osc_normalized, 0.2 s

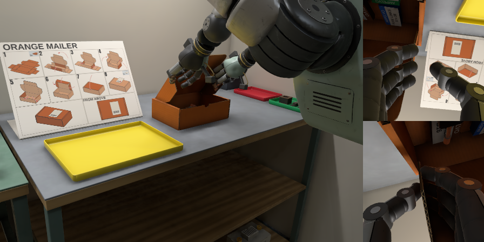R 628 -78 128, 74 16 -66, -6 98 17, 0, tips 0 -8 144, 23 5 146, 0 7 146, -23 8 146. L 544 154 176, 70 6 -71, -13 99 -4, 15, tips 0 17 144, 23 -15 146, 0 -15 146, -23 -17 147. Base. Camera -260 649 367, 79 -51 -33, -53 -85 5

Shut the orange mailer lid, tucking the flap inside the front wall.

[0.002, 0.007, 0.000, 0.000, 0.000, 0.000, 1.00, 0.000, 0.000, 0.000, 0.000, 0.000, 0.000, 0.000, 0.000, 0.000, 0.000, 0.000, 0.000, -0.036, 0.234, 0.022, -0.011, 0.160, -0.123, 0.53, 0.000, 0.045, -0.002, 0.000, -0.044, -0.001, 0.000, -0.047, -0.001, 0.000, -0.046, -0.001, 0.000, 0.000, 0.000]
